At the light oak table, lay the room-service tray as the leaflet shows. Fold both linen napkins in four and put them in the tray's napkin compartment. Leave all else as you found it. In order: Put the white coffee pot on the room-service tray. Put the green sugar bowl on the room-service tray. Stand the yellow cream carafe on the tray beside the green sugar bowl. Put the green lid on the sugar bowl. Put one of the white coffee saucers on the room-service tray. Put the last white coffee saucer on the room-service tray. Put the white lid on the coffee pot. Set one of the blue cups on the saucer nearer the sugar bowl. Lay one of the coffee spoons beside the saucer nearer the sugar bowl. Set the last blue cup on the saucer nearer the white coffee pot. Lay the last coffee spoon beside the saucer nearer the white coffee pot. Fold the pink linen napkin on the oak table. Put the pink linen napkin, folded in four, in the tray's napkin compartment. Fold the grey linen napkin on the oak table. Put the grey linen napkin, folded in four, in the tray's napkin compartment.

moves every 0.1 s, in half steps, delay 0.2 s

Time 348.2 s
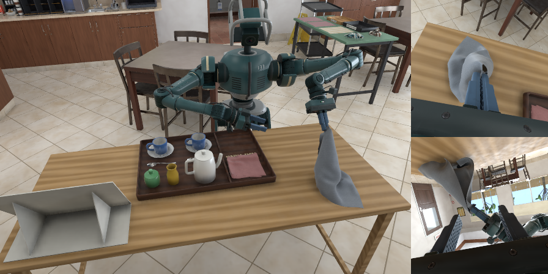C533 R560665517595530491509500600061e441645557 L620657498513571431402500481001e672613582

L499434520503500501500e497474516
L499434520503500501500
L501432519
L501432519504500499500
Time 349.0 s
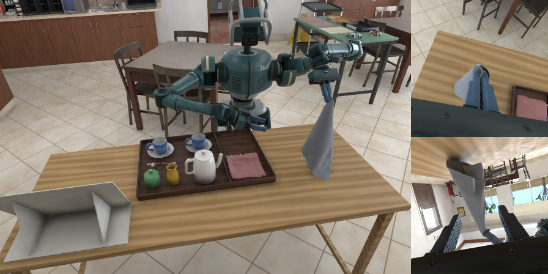C533 R560665517595531491509500600061e441644557 L620628507512575435402500481001e671604588

L500430517502500499500
L500436517
L499444513502500499500
L499456509
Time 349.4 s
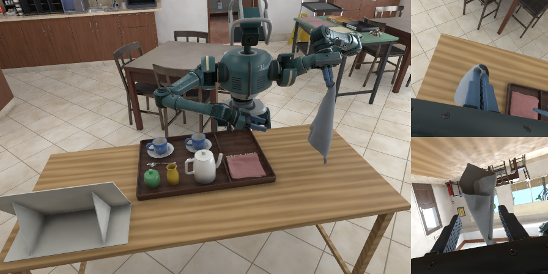C533 R560665517595531491509500600061e441644557 L620613511512576436402499481001e668598590

L500468506
L501482504
hold
hold
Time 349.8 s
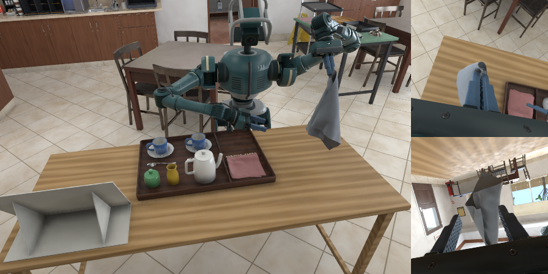C533 R560665517595531491509500600061e441644557 L619603514512576437402500481001e666595590

hold
hold
hold
hold
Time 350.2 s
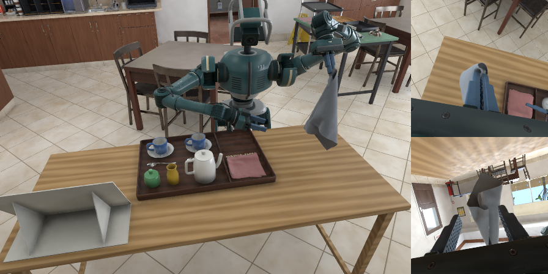C533 R560665517595531491509500600061e441644557 L619602514512576437402500481001e665594590

hold
hold
hold
hold
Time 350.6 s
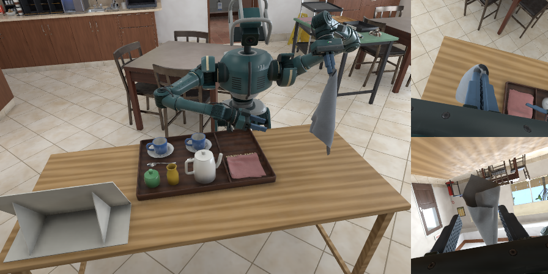C533 R560665517595531491509500600061e441644557 L619602514512576437402500481001e665594590

hold
hold
hold
hold
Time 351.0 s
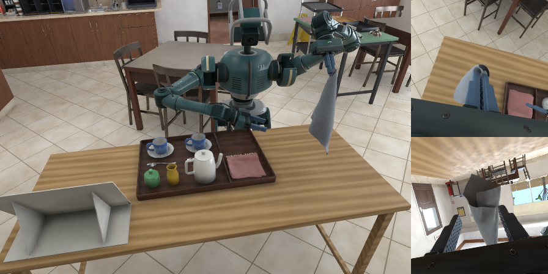C533 R560665517595531491509500600061e441644557 L619602514512576437402500481001e665594590

hold
hold
hold
hold
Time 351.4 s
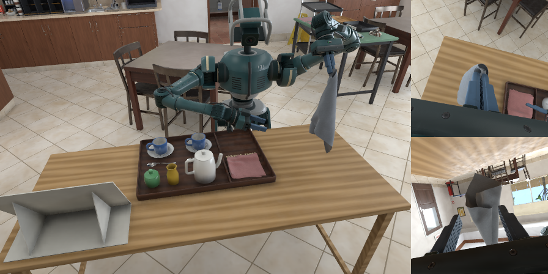C533 R560665517595531491509500600061e441644557 L620602514512576437402500481001e665594590

hold
hold
hold
hold
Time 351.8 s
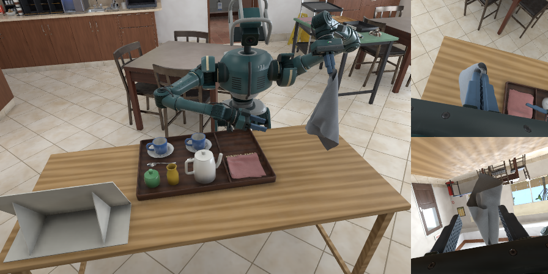C533 R560665517595531491509500600061e441644557 L620602514512576437402500481001e666594590

hold
hold
hold
hold
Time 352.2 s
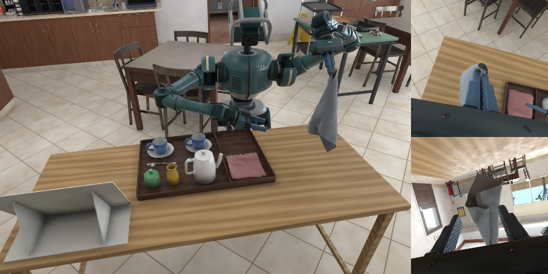C533 R560665517595531491509500600061e441644557 L620602514512576437402500481001e665594590

hold
hold
hold
hold
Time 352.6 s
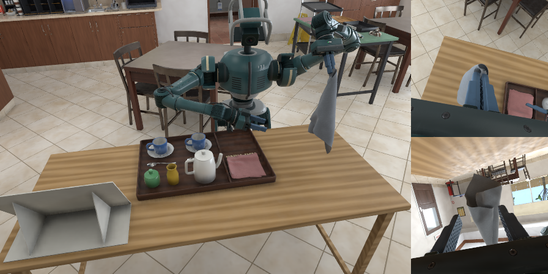C533 R560665517595531491509500600061e441644557 L619602514512576437402500481001e665594590

hold
hold
hold
hold
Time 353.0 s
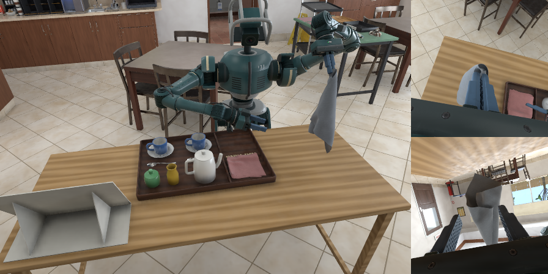C533 R560665517595531491509500600061e441644557 L619602514512576437402500481001e665594590

hold
hold
hold
hold
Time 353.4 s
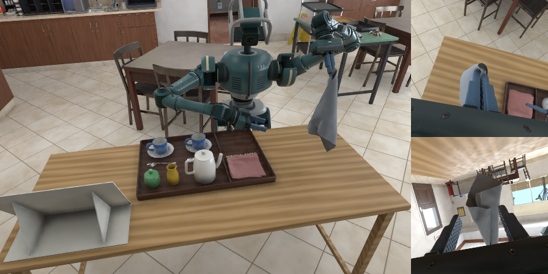C533 R560665517595531491509500600061e441644557 L619602514512576437402500481001e665594590

hold
hold
hold
hold
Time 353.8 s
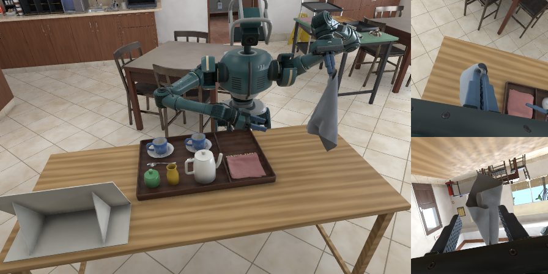C533 R560665517595531491509500600061e441644557 L619602514512576437402500481001e665594590

hold
hold
hold
hold
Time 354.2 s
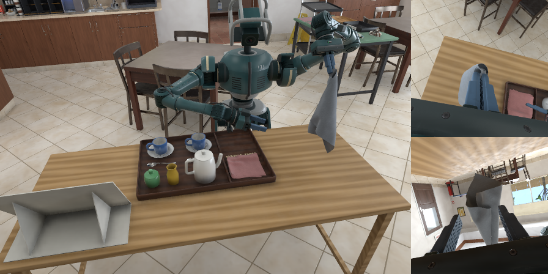C533 R560665517595531491509500600061e441644557 L619602514512576437402500481001e665594590

hold
hold
hold
hold
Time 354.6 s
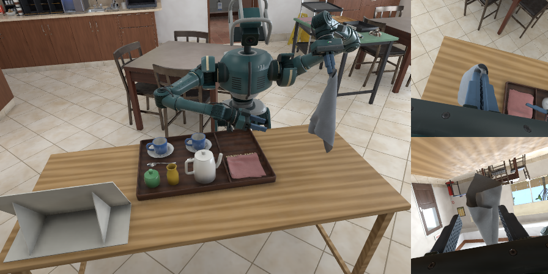C533 R560665517595531491509500600061e441644557 L619602514512576437402500481001e665594590

hold
hold
hold
hold
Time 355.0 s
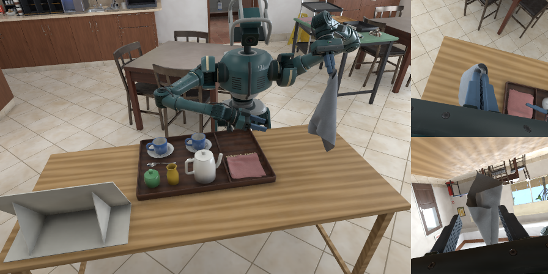C533 R560665517595531491509500600061e441644557 L619602514512576437402500481001e665594590

hold
hold
hold
L500500500501506502500
L501500502500512500500
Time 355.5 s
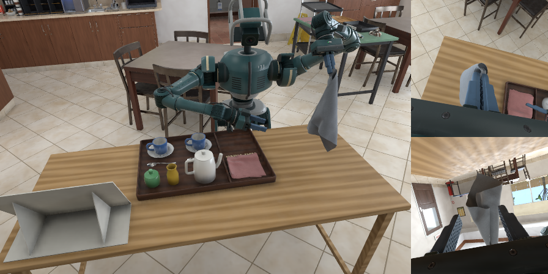C533 R560665517595531491509500600061e441644557 L619602514512576437402500481001e665594590

L503500503500520500500
L503500503500524500500
L503498503500528500500
L501500504500528500500
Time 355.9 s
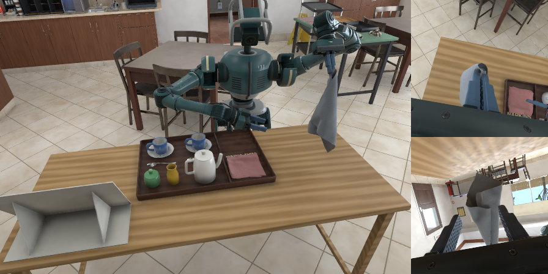C533 R560665517595531491509500600061e441644557 L620603514506577436401500490001e667597591

L501500504500528500500
L501500504500530500500e513516512
L503500503500530500500
L503498503501528502500
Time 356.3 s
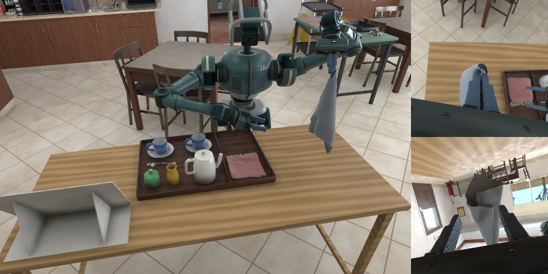C533 R560665517595531491509500600061e441644557 L620602515493577436401500511001e671601592

L503500503501528502500
L501500504500528500500
L501500504500528500500
L501500504500528500500
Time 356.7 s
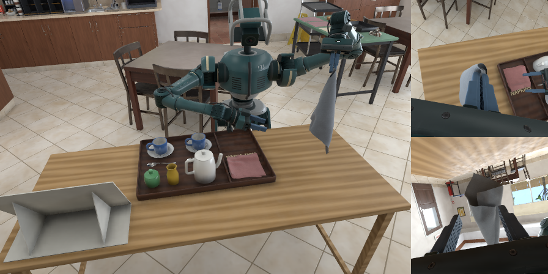C533 R560665517595531491509500600061e441644557 L621602516479577439405499532001e673605594

L503500503500526500500
L503500503500526500500
L503500503500526500500
L501500504500526500500
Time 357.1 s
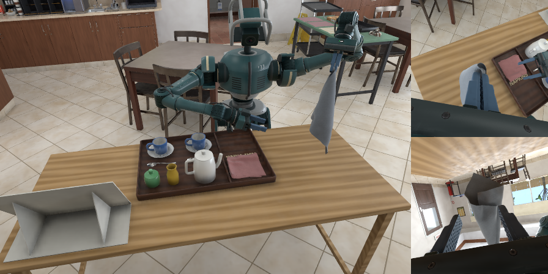C533 R560665517595531491509500600061e441644557 L621602517467577445414500551001e674607594

L501500504500528500500
L503500503500528500500
L503500503500528500500
L501500504500528500500
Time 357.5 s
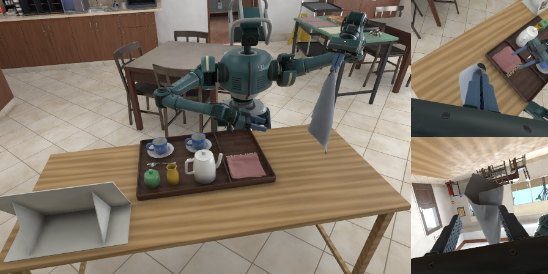C533 R560665517595531491509500600061e441644557 L622602517457577453426500567001e675609592

L501500504500528500500
L501500504500528500500e495496493
L501500504500528500500
L501500504500528500500
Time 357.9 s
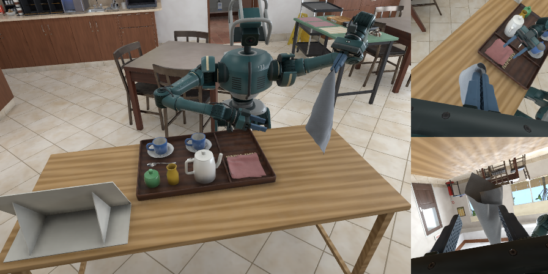C533 R560665517595531491509500600061e441644557 L622602518448577463442500581001e674610590

L503500503500528500500
L504500505500528500500
L503500503500528500500
L501500504500524500500
